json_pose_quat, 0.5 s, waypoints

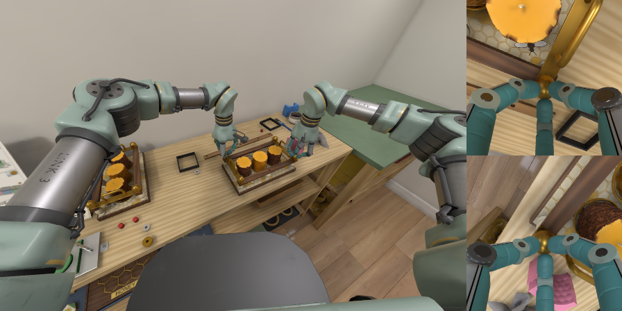R 543 -293 102, 1 0 -100, 88 48 1, 11, tips 0 -14 145, 12 6 145, -11 7 145. L 568 -5 102, 1 0 -100, -98 22 -1, 11, tips 0 14 145, 12 -7 145, -12 -6 145. Base. Head -4 45. Camera 107 -7 549, 70 -5 -71, -6 -100 0
{"right": {"position": [0.543, -0.293, 0.102], "rotation": [0.004, 0.508, 0.861, 0.004], "gripper": 0.011, "thumb": [0.000, -0.014, 0.145], "index": [0.012, 0.006, 0.145], "middle": [-0.011, 0.007, 0.145]}, "left": {"position": [0.568, -0.005, 0.102], "rotation": [0.001, -0.626, 0.780, -0.003], "gripper": 0.011, "thumb": [0.000, 0.014, 0.145], "index": [0.012, -0.007, 0.145], "middle": [-0.012, -0.006, 0.145]}, "base": [0.000, 0.000, 0.000], "head": [-0.065, 0.786]}

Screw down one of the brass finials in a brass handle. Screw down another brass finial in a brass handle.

{"right": {"position": [0.543, -0.294, 0.099], "rotation": [0.003, 0.509, 0.861, 0.002], "gripper": 0.032, "thumb": [0.000, -0.024, 0.147], "index": [0.021, 0.013, 0.147], "middle": [-0.021, 0.011, 0.147]}, "left": {"position": [0.568, -0.005, 0.098], "rotation": [0.001, -0.625, 0.781, -0.002], "gripper": 0.031, "thumb": [0.000, 0.024, 0.146], "index": [0.021, -0.011, 0.146], "middle": [-0.021, -0.012, 0.146]}}
